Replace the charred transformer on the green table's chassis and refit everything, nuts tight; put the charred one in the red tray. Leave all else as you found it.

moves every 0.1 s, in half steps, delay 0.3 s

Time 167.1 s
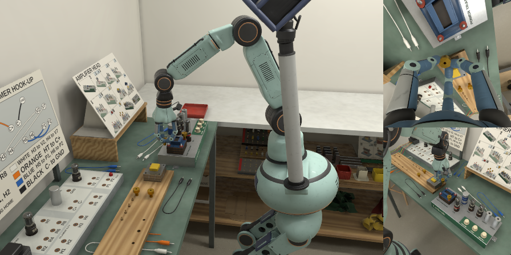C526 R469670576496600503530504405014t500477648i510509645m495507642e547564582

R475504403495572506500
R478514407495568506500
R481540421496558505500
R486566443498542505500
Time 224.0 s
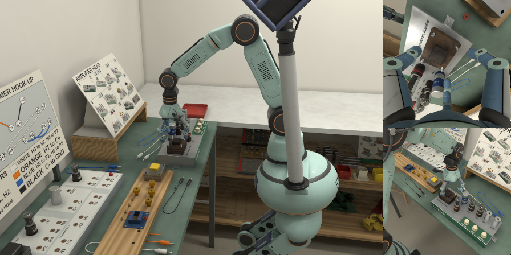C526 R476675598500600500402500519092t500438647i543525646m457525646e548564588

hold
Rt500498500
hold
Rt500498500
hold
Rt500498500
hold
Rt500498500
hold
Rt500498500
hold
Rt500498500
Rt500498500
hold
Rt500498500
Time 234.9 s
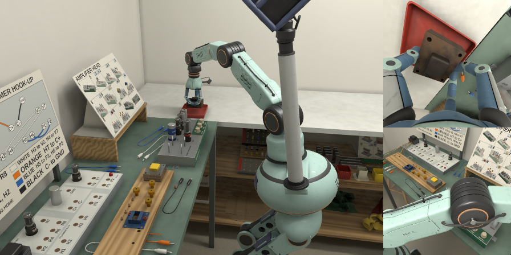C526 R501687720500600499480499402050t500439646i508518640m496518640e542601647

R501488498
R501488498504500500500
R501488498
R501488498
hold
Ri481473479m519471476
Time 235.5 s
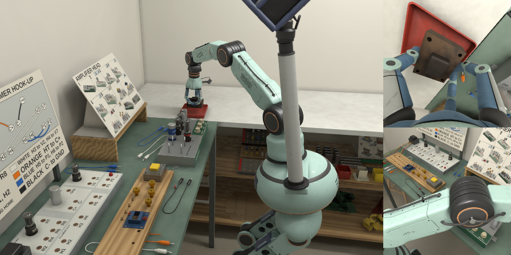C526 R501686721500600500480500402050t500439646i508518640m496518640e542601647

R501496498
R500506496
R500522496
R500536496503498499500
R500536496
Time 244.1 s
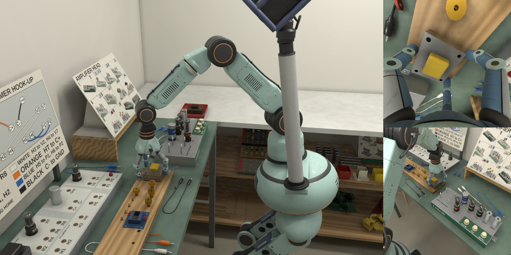C526 R455694558500600500402500519088t500435647i539523646m460523646e524580574

Ri495497500m505497500
Ri496497500
Ri500500499m504497500
Ri501500500m505497500
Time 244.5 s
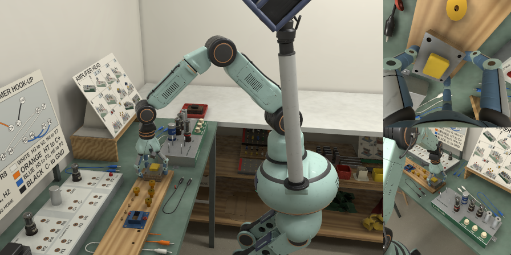C526 R455694558500600500402500519081t500436647i535520647m465520646e524580574

hold
Rm505497500
Rt500514500i491494498m509494497
Rt500533497i471483487m528482486
Rt500549490i457475472m542474470
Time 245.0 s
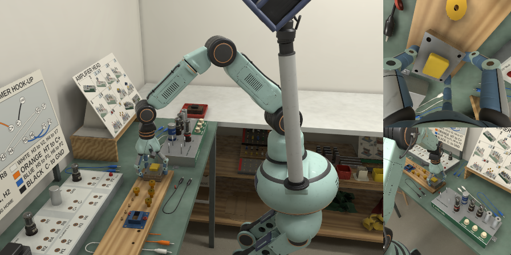C526 R455694558500600500402500519077t500435647i533520647m470519647e524580574

Rt500554486i460472469m539471466
Rt500555485i476472479m525471476
Rt500552486i488472486m513471484
Ri489471486m512470484
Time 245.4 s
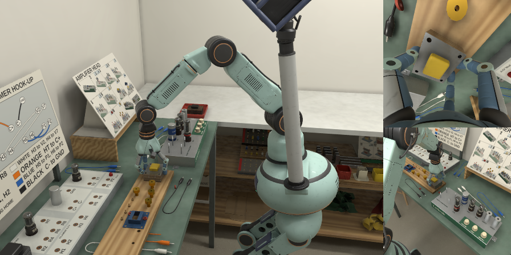C526 R455694558500600500402500519051t500439646i509518639m493518640e524580574

hold
Ri490470486m511469484
Ri491470486m510468484
R500496500i492469486m509468484
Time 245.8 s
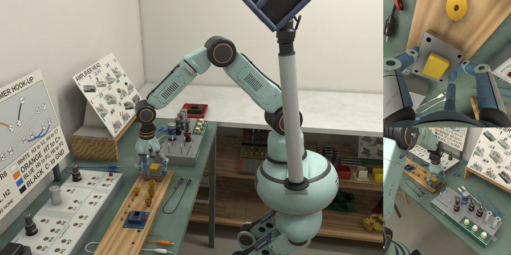C526 R455694558500600500402500519050t500438646i508517639m494517639e524580574

R502488501t500552487i493469487m508467485
R502472501i494469487m507467485
R500446500i495468487m506466485
R502424501
R506400507i496467487m504466485
R511398520
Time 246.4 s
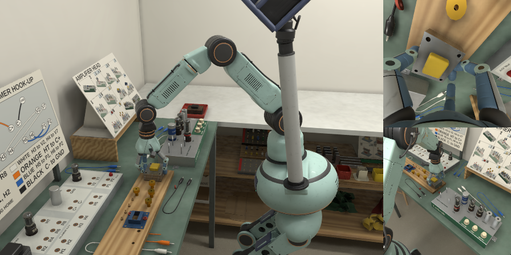C526 R455693558499600500402499519050t500437646i509516640m494516640e525579574

R524424548
R540460573
R547480587
R548486589
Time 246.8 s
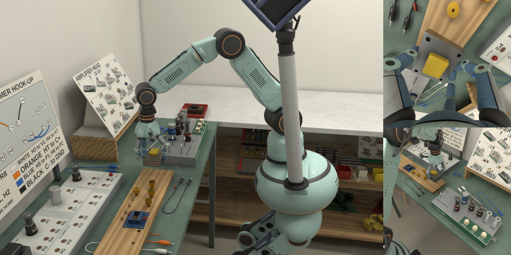C526 R456675560498600500402498519050t500437646i509516641m494516640e533572576

R547492587502502496500
R545494586
R540492577
R534490566
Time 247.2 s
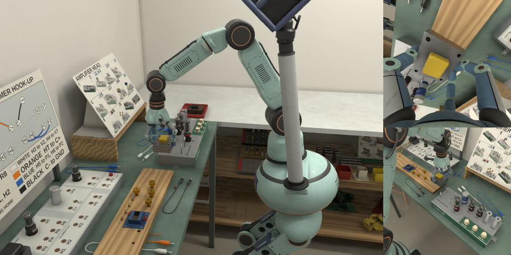C526 R465671577498600500402498518050t500437646i509516641m494516640e543566583

R526494545
R515496524
R506496511t500551487i497467488m504466486
hold
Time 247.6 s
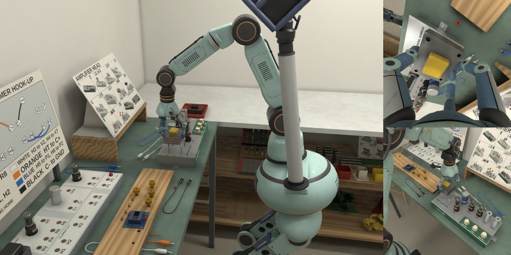C526 R473671594499600500402499519050t500437646i509516641m494516640e549563587

hold
hold
R500492500498502499500
R500494500497502501500
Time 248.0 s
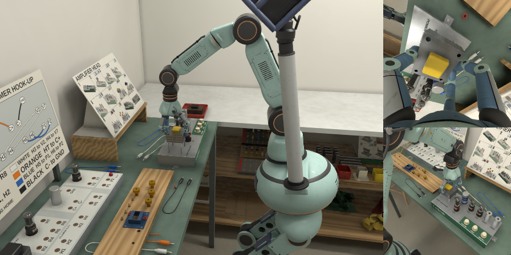C526 R475672598499600501402499519050t500437646i509516641m494516640e550563588

R502496501
R503496499
R503498499
R502498501
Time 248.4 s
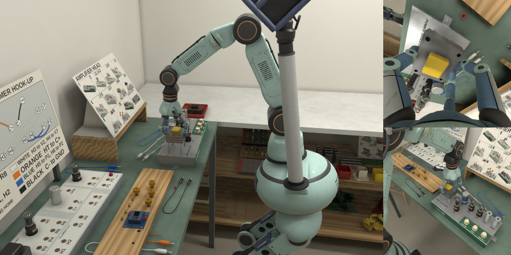C526 R475673598498600500402498520049t500437646i509516641m494516641e550563588

R502500501
R500500500
hold
hold
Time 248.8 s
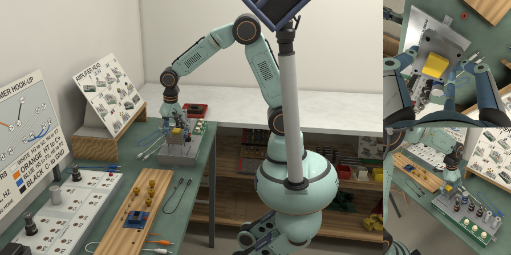C526 R475674598498600500402498520049t500437646i509516641m494516641e549563588

R503490499
hold
hold
hold
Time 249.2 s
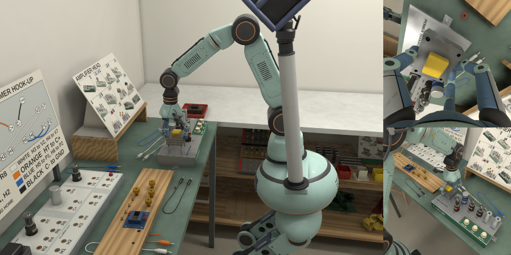C526 R475675598498600500402498520049t500437646i509516641m494516641e549564588

R502502501
R502514501
R500522500
R500522500
R503520499
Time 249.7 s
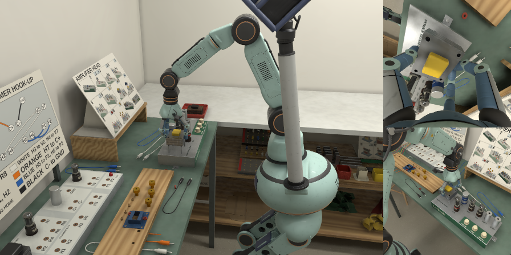C526 R475677598498600500402498520049t500437646i509516641m494516641e547564588

R503516499
R502510501
R502504501
R500498500
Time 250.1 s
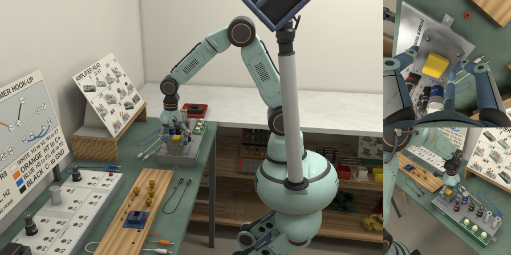C526 R475683598498600500402498520049t500437646i509515641m494516641e545566589

hold
hold
Rt500529498i501483495m499481494
R503492499t500490500i511506498m489506497
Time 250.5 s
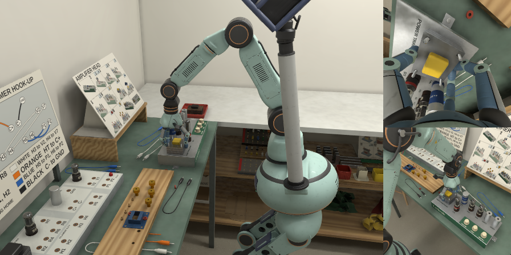C526 R475686598498600500402498520049t500436646i509515641m494515641e543567589

R503492499t500490500i511505497m489505497
Rt500490500i511505497m489505497
R502508501500500500500t500490499i513507498m488506498
R500510500t500492500i522510504m478509504
Rt500496500i518505505m479505506
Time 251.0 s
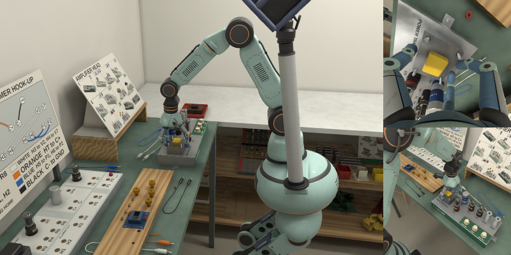C526 R475685598498600500402498520065t500428646i517519638m486519638e543566589

Rt500501501i510500505m487500505
Rt500503501i506498505m493499505
Rm495499504
hold
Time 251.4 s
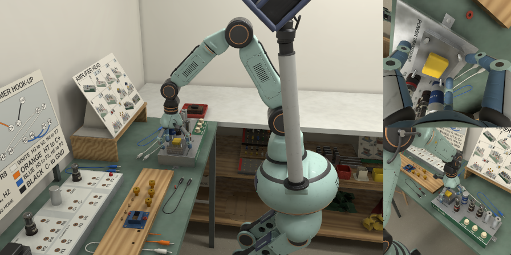C526 R475686598498600500402498520098t500419646i538527642m464526642e543567589

hold
R500490500501500498500
R500478500502500496500
R500464500
R500454500
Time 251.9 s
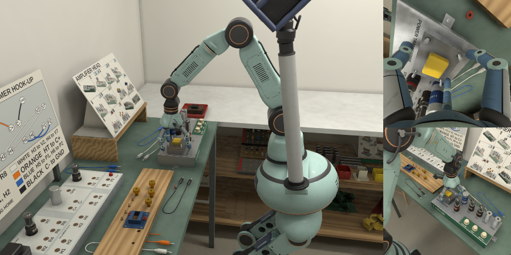C526 R475686598498600500402498520101t500422646i542525646m458525646e543567589

R500458500
R500470500
R500484500
hold
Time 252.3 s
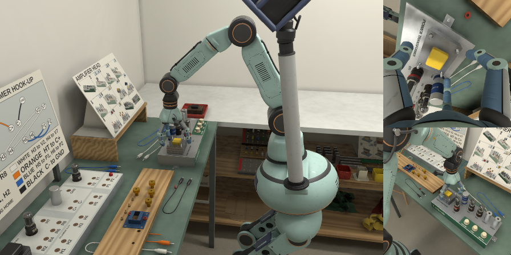C526 R475679598499600500402499520101t500422647i542525646m458525646e546565588

hold
hold
R495498482t500519500i496497500m504497500
R489496460t500523500
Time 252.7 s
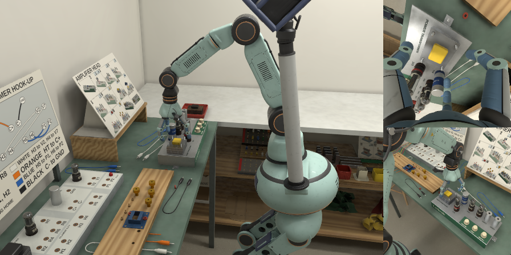C526 R475674598499600500402499520101t500422647i542525646m458525646e548564588

R483498435t500520499i496497500m504497500
R476500412t500513499i496497500m504498500
R473500398t500510500i496498500m504498500
R473500394498500499500t500510500i496498500m504498500
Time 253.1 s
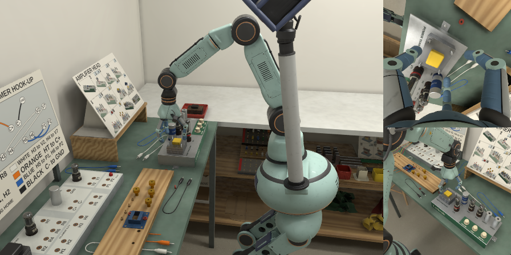C526 R474674592499600500402499520083t500442647i539523646m461522646e548564587

R473500394t500501500i499499500m501499500
R472500395t500511498i485491496m515491496
R470500392t500505500i499499500m501499500
R471500393
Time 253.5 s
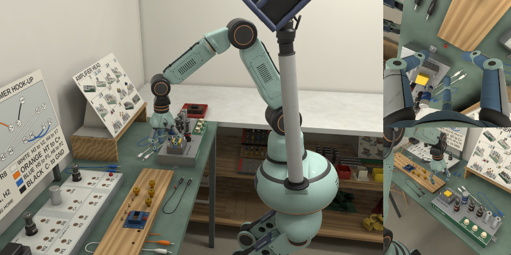C526 R468674570500600501402500520068t500455646i535520646m465520646e543566581

R472500395t500501501i506504502m494504502
R471500395
R471500395
R471500393
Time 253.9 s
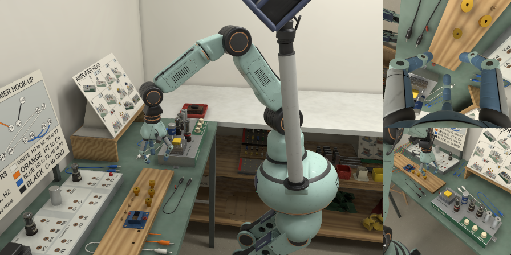C526 R462674546500600501402500520060t500460646i532518646m468518646e536571573

R471500393497498501500
R472500395
R471500393
R471502393
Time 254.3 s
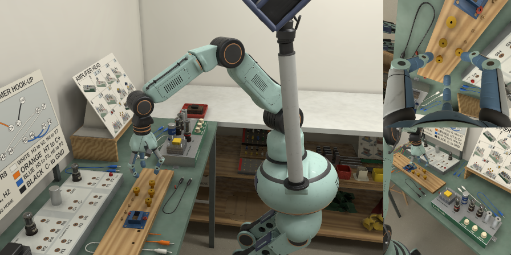C526 R455674523500600501402500520062t500461646i533519647m466519647e529578562

R473514400
R477526415
R484534447
R493536477
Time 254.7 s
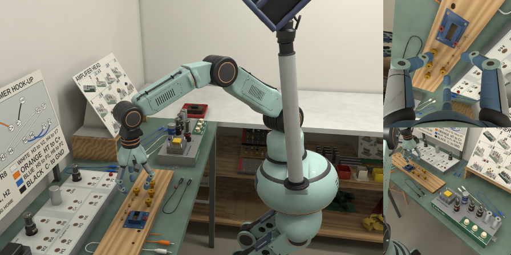C526 R449675497500600500402500520062t500461646i533519647m466519647e520595544

R498522495
R500508500
R500500500500500500500
R499500502
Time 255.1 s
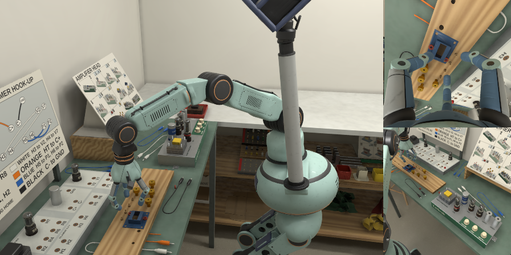C526 R447681490500600500402500520062t500461646i533519647m466519647e517603539

Rt500488500i491495500m509495500
Rt500482500i485491500m515491500
Rt500485500m514492500
hold
hold
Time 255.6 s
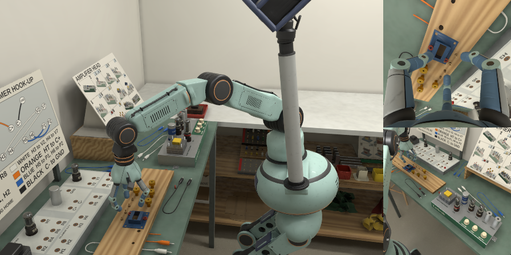C526 R446682490500600500402500520060t500455647i529517647m470517647e517603539

hold
hold
hold
hold
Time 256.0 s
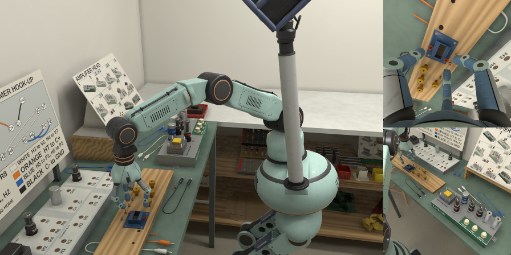C526 R446682490500600500402500520050t500444647i519511647m482511647e517603539

hold
Rt500499500i502501501m498501501
Rt500492502i515509505m485509505
Rt500483502i534519505m466520505
Rt500479500i545526500m455526500
Rt500486499i538522495m462522495
Rt500490498
hold
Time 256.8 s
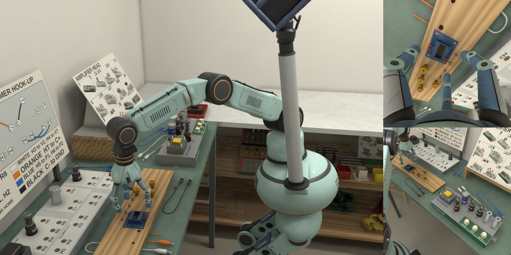C526 R446682490500600500402500520093t500431649i541523653m459524653e517603539

hold
Rt500500499
R503500499500498500500t500512500i491495499m509495499
R504502500500494500500t500514500i490494500m510494500
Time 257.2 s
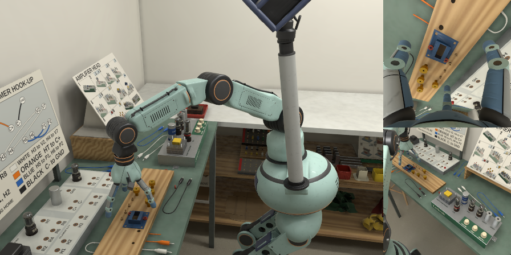C526 R446682490500600500402500520142t500418647i570541647m430541647e517603539

R508504501500488500500t500512500i491495499m509495499
R514506504500480500500t500507500i491495500m509495500
R517506506500476500500t500505500i490494500m509495500
R519508506500476500500t500504500i490494500m510494500
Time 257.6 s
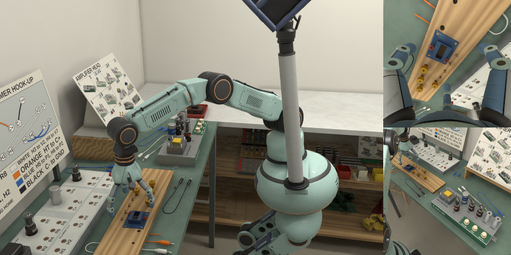C526 R447682490500600500401500516126t500430647i562536647m438536647e517603539

R519508506500474500500t500505500i490494500m509494500
R519508506500472500500t500507500i490494500m509494500
R519508506500472500500t500508500i490494500m510494500
R519506506500474500500t500508500i490494497m510495498
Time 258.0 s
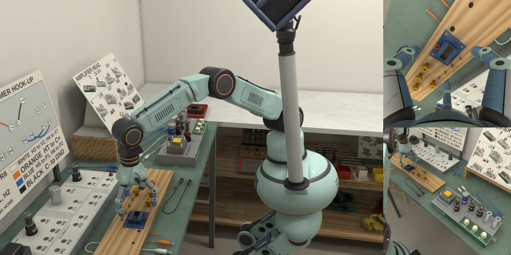C526 R451684491500600500400500499104t500437647i550529647m449529647e519599541

R522508505500474500500t500508500i490494493m510494494
R520508505500474500500t500508500i489494488m510494490
R517508506500474500500t500509499i490495489m511494488
R513508506500480500500t500512493i497498494m504498494
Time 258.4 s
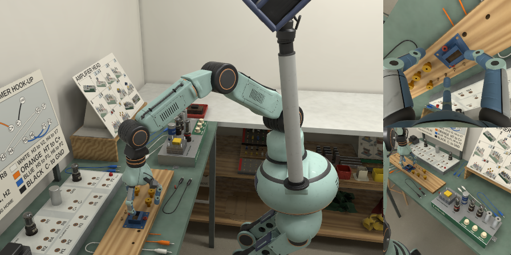C526 R455685493500600500402500478079t500446647i538522645m461522646e521595542

R509510504501486498500t500512490i498499497m503498496
R506516501t500512488
R502518501500498500500t500512495i492495496m508495495
R500516500t500498502i499500500m501500499
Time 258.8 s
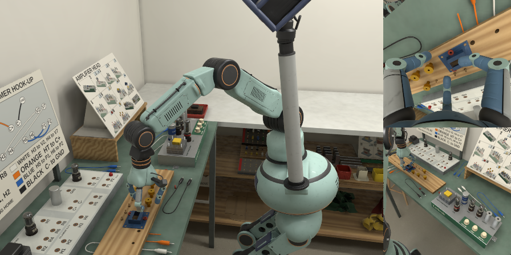C526 R459687494500600500408500460052t500462641i528516633m472516634e523592543

R500514500t500498500
R500514500t500503497i495497498m505497498
R500510500t500514492i484490490m516490490
Rt500501498i502501501m498501501
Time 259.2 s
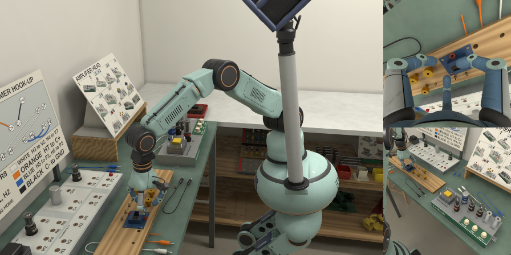C526 R459691494500600500409500460043t500468637i524514632m476514632e522593543

R500502500t500496500
hold
hold
R500504500t500497502i505503503m495503503
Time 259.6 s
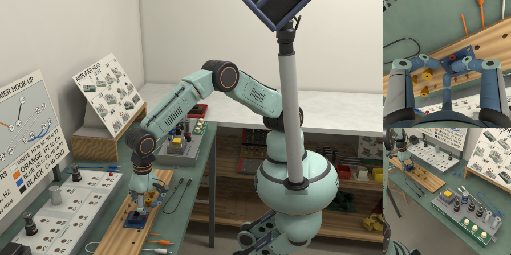C526 R459692494500600500409500460030t500474632i519511629m481511629e522593543

R502506501500502500500t500496503
R502508501t500497502
R502508501500502500500
hold
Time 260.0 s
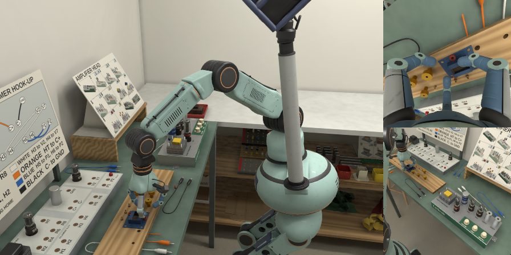C526 R459693494500600500408500460048t500468634i528516634m472516634e522594543

R501502498
hold
hold
R499512502
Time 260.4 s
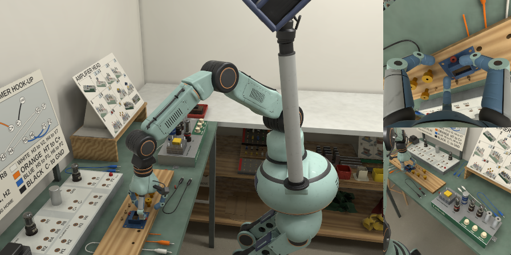C526 R459694494500600500408500461052t500466635i529517635m471517635e522594542

R499522502
R499522502
R500514500
R500508500
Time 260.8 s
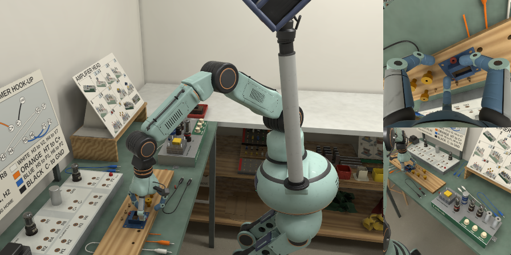C526 R459697494500600500408500461052t500466635i529517635m470517635e521595542

hold
hold
hold
R501500503500498500500
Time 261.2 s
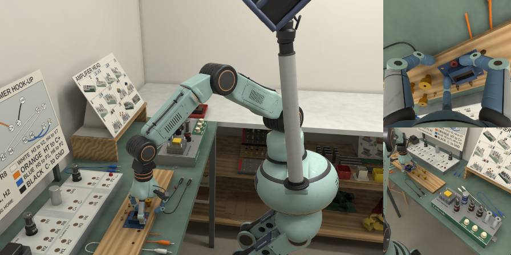C526 R459699494500600500408500461052t500466635i529517635m470517635e520596542

R500500504500496500500
R499500506500494500500
R499500508500494500500
R499500513500492500500
R499498513500490500500
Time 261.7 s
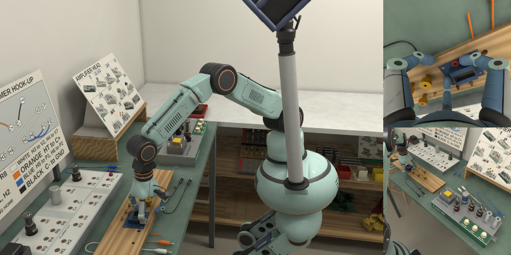C526 R459699495500600500409500459052t500466635i529517635m470517635e521596542

R499498513500490500500
R499500513500490500500
R499500513500490500500
R498500510500492500500
